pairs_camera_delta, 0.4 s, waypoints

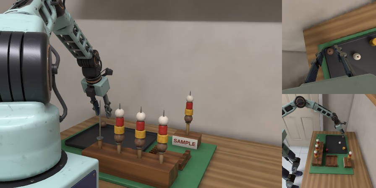R -166 78 1214, 11 75 65, 90 20 -38, 44. Base. Camera 1256, 3 -98 -22

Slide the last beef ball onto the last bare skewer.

position x=-2 y=+40 z=+16 rotation rx=+0.5 ry=-0.1 rz=+0.1 grip=+1 | base forward=+0 left=+0 turn_left=+0.0
